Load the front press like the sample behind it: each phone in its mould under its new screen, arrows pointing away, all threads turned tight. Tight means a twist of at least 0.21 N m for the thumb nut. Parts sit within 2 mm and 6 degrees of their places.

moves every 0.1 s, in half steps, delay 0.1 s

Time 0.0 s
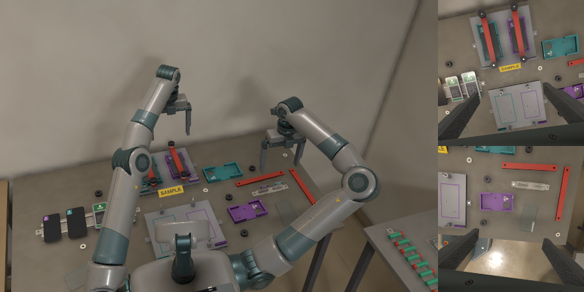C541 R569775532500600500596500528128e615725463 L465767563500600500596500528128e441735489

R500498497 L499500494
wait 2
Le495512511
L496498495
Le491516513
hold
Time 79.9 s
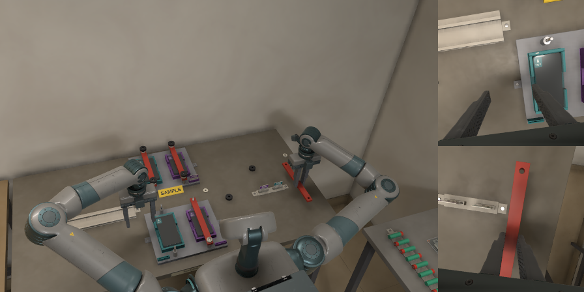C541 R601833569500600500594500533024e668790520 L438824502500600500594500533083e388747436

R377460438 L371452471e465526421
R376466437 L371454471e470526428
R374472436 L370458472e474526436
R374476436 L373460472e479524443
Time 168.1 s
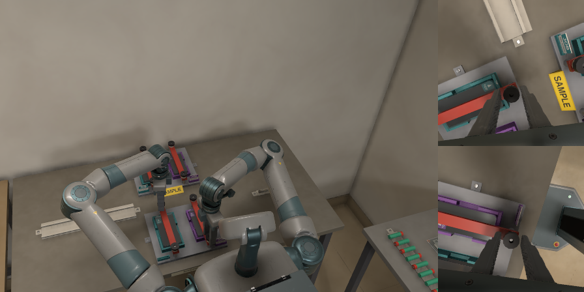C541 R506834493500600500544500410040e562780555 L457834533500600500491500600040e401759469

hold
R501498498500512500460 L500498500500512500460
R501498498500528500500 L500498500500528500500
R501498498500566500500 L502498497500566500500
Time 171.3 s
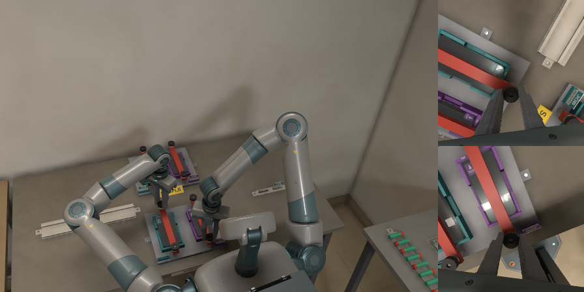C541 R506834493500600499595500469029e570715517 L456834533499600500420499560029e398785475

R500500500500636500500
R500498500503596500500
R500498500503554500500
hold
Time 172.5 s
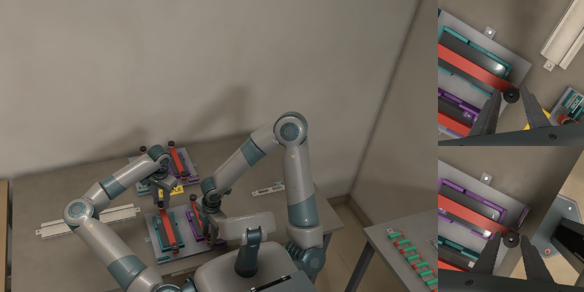C541 R506834493500600499567500426040e566707504 L456834533500600500411500546040e398785475

R502500501502362501500 L501500498500360500500
R503498500502358501500e517566588 L501498498500356500500
R501498498500358500500 L501496498500354500500
R501498498500358500500e511572579 L501498498500354500500e501482496
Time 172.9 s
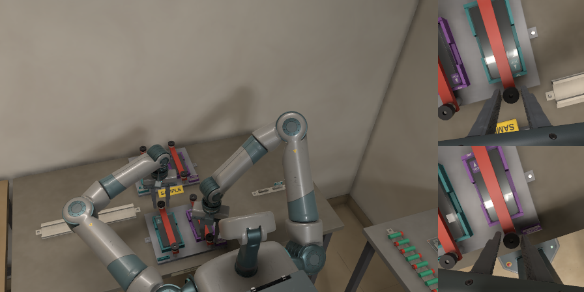C541 R506834493500600500600500495040e570716519 L456834533500600499405500469040e398783474

R500500500500358500500 L501498498502356501500
R503500500500356500500e504570564 L501498498500356500500
R503498500500356500500 L501498498500356500500
R501498498500356500500 L501498498500356500500e502480497
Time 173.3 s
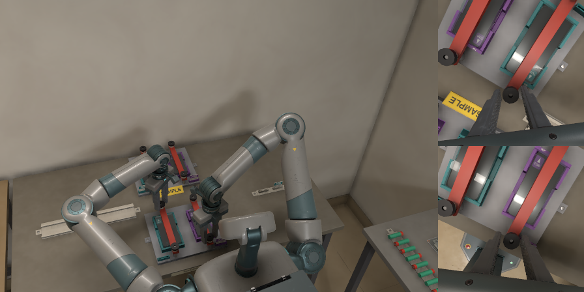C541 R506834493500600500572500570040e571728531 L456834533500600500458500409040e398780473

R501498498500358500500 L501498498500356500500
R501500498500358500500e495566545 L503498500500354500500
R501500498500358500500 L501498498500354500500
R501500498500356500500e493562537 L501498498500354500500e503476495
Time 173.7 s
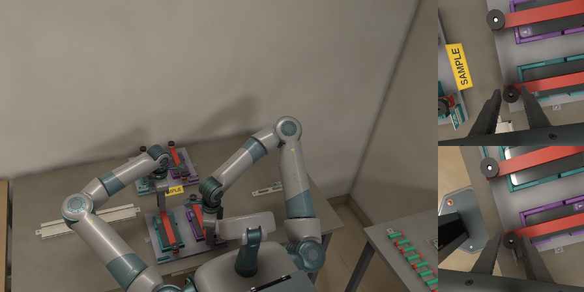C541 R506834493500600500498500600040e571739540 L456834533500600500539500408040e398776472

R501500498500356500500 L501498498500356500500
R501500498500356500500 L501496498500356500500
R501498498500358500500e493560531 L502498497500356500500e505474496
R501498498499358502500 L501498498500356500500
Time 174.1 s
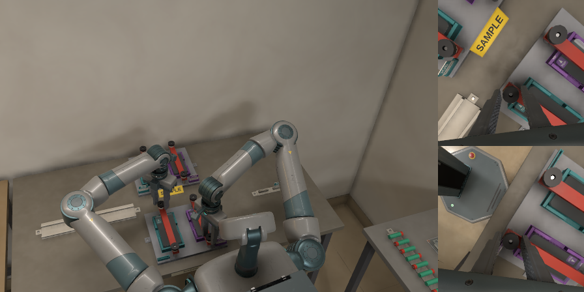C541 R506834493501600500425501566040e570749545 L456834533500600500594500467040e398772471

R501498498499356502500e494556525 L501498498500356500500
R501500498500356500500 L501498498500354500500
R501500498502356501500 L501498498500354500500
R501500498502356501500 L501498498500354500500e510472497
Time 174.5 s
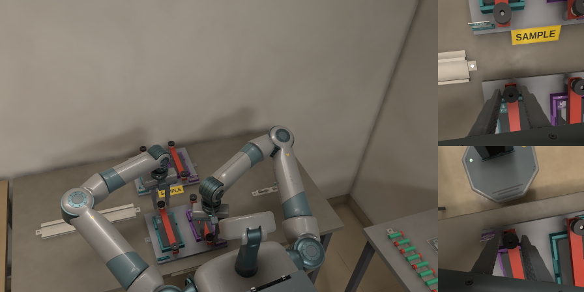C541 R506834493500600500400500490040e568758550 L456834533500600500588500547040e399768470

R503500500500356500500 L501496498500356500500
R503498500500358500500e491554516 L503498500500356500500
R501498498500358500500 L502498497500364500500
R501498498500358500500 L501498498500402500500
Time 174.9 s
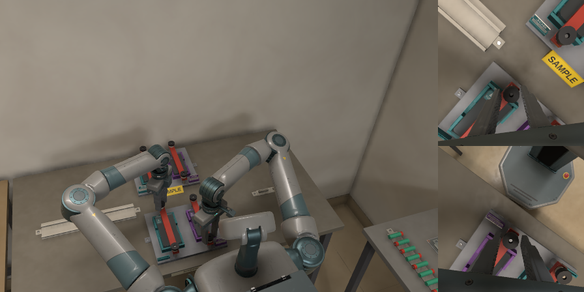C541 R506834493500600500439500421040e566768553 L456834533500600500525500597040e400763470

R500500497500356500500e486556512 L501498498500446500500
R501500498500356500500
R501500498500364500500
R501498498500402500500
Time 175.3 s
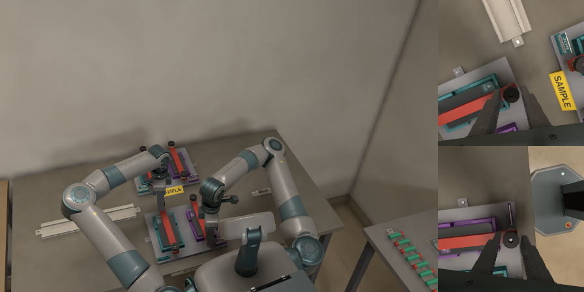C541 R506834493500600500517500401040e563776554 L456834533500600500492500600040e401760469

R501498498500446500500
hold
hold
hold
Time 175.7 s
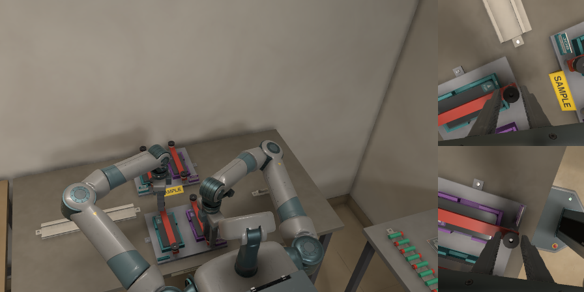C541 R506834493500600500548500412040e561781555 L456834533500600500492500600040e401760469

hold
R501500498500512500460 L501498498500510500460
R501498498500528500500 L501498498500528500500e500502503
R501498498500566500500 L501498498500566500500
R501498498500602500500e518460495 L502498497500602500500
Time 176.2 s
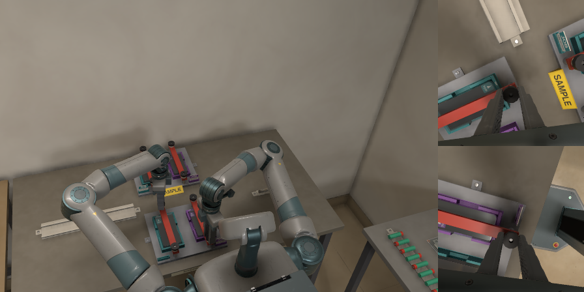C541 R506834493500600500543500410029e562780555 L456834533500600500498500600029e401761469

R501498498500628500500 L502498497500628500500
R501498498500638500500 L501498498500640500500e493532507
R501498498500642500500 L501498498500644500500
R501498498500642500500 L501498498500644500500
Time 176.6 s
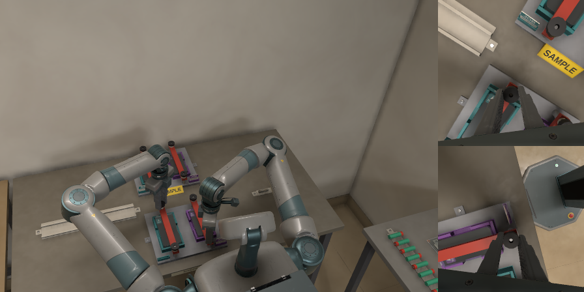C541 R506834493500600500480500402029e564773554 L456834533500600500558500581029e400764470

R502498497500642500500 L501498498500644500500e494530508
R502498497500644500500 L501498498500644500500
R502498497501644498500e512444484 L501498498500644500500
R501498496501644498500 L501498498500646500500
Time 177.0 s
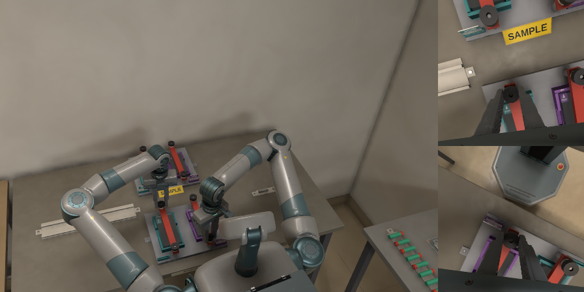C541 R506834494500600500415500447029e567765552 L456834533500600500599500512029e399769471

R501498496501642498500 L501498498500646500500
R501500496500642500500e511446478 L502498497500644500500e500526507
R501500496500642500500 L502498497500644500500
R499500494500644500500 L502498497500644500500
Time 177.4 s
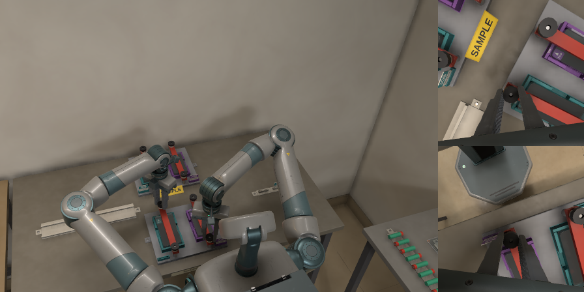C541 R506834494500600500403500526029e569755549 L456834533500600500576500435029e398774472

R498500496500644500500e507446473 L502498497500646500500e501524508
R498500496500644500500 L502498497500646500500
R498500496500644500500e506442467 L502498497500646500500
R498500496500644500500 L502498497500644500500
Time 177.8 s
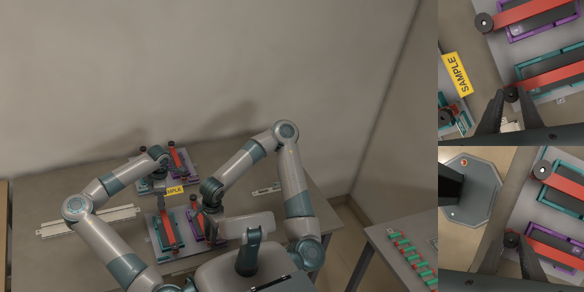C541 R506834494500600500453500588029e570746544 L456834533500600500504500400029e397778473

R497500498500642500500e503440461 L502498497500644500500e503518510
R497500498500642500500 L502498497500644500500
R497500498500642500500 L502498497499646502500
R497500498500644500500e499440450 L502498497499646502500e503518510
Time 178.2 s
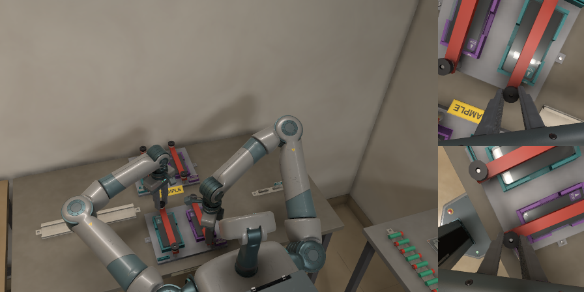C541 R506834493500600500532500595029e571735537 L456834533500600500429501429029e397781473

R498500499500644500500 L502498497499646502500
R498500499500644500500 L502498497499644502500
R498500499500642500500e488434433 L502498497499644502500e504514508
R498500499501642498500 L502498497499638502500
